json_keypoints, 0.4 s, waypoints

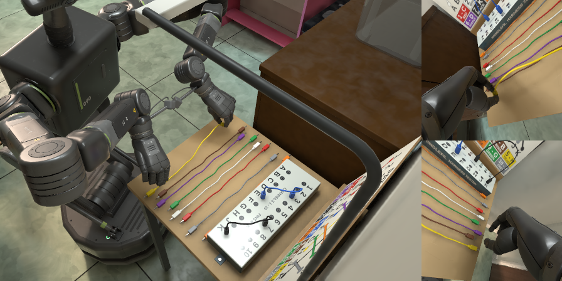R 381 -145 99, -9 -16 -98, 87 -50 0, 8, tips 15 31 124, 15 63 125, 6 43 74, -10 40 66, -21 39 60. L 459 157 51, 5 22 -97, -98 21 -1, 0, tips 17 -36 124, 16 -58 126, 6 -45 64, -10 -42 56, -22 -41 51. Base. Camera 714 -543 900, -24 57 -79, 92 39 0
{"right": {"points": [391.8, -125.5, 216.8, 368.7, -137.7, 98.9, 392.7, -151.6, 98.8], "thumb": [15.2, 30.7, 124.2], "index": [15.3, 63.5, 125.4], "middle": [6.3, 43.4, 74.1], "ring": [-9.8, 40.1, 66.0], "little": [-21.1, 38.8, 59.8]}, "left": {"points": [452.4, 130.4, 167.9, 448.9, 159.0, 50.9, 468.9, 154.6, 51.0], "thumb": [16.6, -36.1, 124.5], "index": [16.3, -58.3, 126.4], "middle": [6.5, -44.8, 63.6], "ring": [-9.6, -41.6, 56.2], "little": [-21.6, -41.3, 51.5]}, "base": [0.0, 0.0, 0.000]}

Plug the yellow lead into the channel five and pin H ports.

{"right": {"points": [397.1, -92.0, 191.2, 359.3, -133.4, 84.2, 384.0, -146.0, 83.9], "thumb": [15.3, 30.7, 124.2], "index": [15.1, 63.9, 125.2], "middle": [6.2, 43.5, 74.3], "ring": [-9.9, 40.0, 65.8], "little": [-20.9, 38.7, 59.8]}, "left": {"points": [452.0, 159.3, 177.8, 442.8, 150.0, 58.1, 463.0, 147.1, 58.5], "thumb": [16.6, -45.9, 121.5], "index": [17.2, -47.0, 122.5], "middle": [6.5, -44.8, 63.4], "ring": [-10.5, -43.5, 55.4], "little": [-21.6, -42.2, 50.6]}}
